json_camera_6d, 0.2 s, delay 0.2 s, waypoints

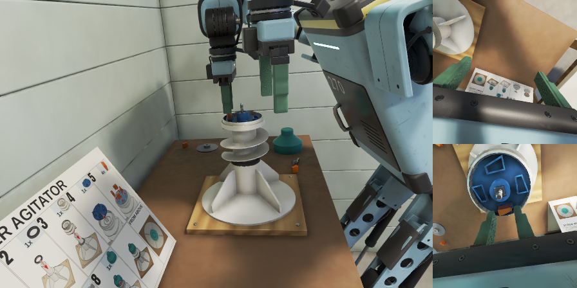R 31 -98 848, 10 93 35, -15 37 -92, 31. L 95 -81 544, 9 93 36, 3 36 -93, 110. Base. Camera 507, -9 -93 -36
{"right": {"position": [0.031, -0.098, 0.848], "rotation": [0.984, -0.040, -0.171, -0.145, 0.365, -0.919], "gripper": 0.031}, "left": {"position": [0.095, -0.081, 0.544], "rotation": [0.995, -0.098, -0.005, 0.031, 0.355, -0.934], "gripper": 0.110}, "base": [0.000, 0.000, 0.000]}

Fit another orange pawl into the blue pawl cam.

{"right": {"position": [0.007, -0.127, 0.897], "rotation": [0.965, 0.025, -0.260, -0.250, 0.372, -0.894], "gripper": 0.031}, "left": {"position": [0.095, -0.081, 0.544], "rotation": [0.995, -0.098, -0.004, 0.032, 0.354, -0.935], "gripper": 0.110}, "base": [0.000, 0.001, 0.001]}
